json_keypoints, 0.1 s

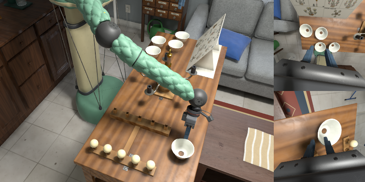R 997 -509 89, 6 -38 -92, 15 -91 39, 31. L 592 236 352, 0 0 -100, 0 -100 0, 38. Camera 1131 -1228 1101, -36 60 -72, 85 52 1
{"right": {"points": [989.8, -463.1, 199.3, 993.6, -485.8, 78.8, 1001.3, -531.8, 98.3]}, "left": {"points": [591.8, 235.8, 472.2, 591.6, 206.6, 352.2, 591.6, 264.8, 352.1]}}

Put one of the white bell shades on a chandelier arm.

{"right": {"points": [990.0, -465.0, 193.3, 993.9, -487.6, 72.9, 1002.0, -533.5, 92.4]}, "left": {"points": [591.6, 235.8, 472.3, 591.4, 206.4, 352.3, 591.5, 264.7, 352.2]}}
